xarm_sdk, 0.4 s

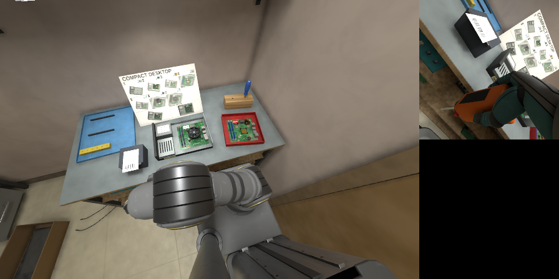R 212 323 72, -1 -19 -98, 100 2 -1, 36, tips 12 14 104, 17 62 105, 4 63 105. Base. Camera 3 142 744, 48 -14 -86, -28 -96 0
arm.set_servo_cartesian([212.3, 323.5, 71.6, -179.2, 11.2, 91.2])
arm.set_gripper_position(381)
arm.move_thumb(12.0, 13.7, 104.5)
arm.move_index(17.2, 62.3, 104.9)
arm.move_middle(3.6, 62.7, 105.1)
base.move(0.0, 0.0, 0.0)

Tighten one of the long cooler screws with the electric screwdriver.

arm.set_servo_cartesian([214.4, 323.6, 68.3, -179.1, 11.2, 91.3])
arm.set_gripper_position(224)
arm.move_thumb(13.7, 41.5, 97.3)
arm.move_index(16.8, 43.9, 100.0)
arm.move_middle(3.4, 53.2, 101.9)
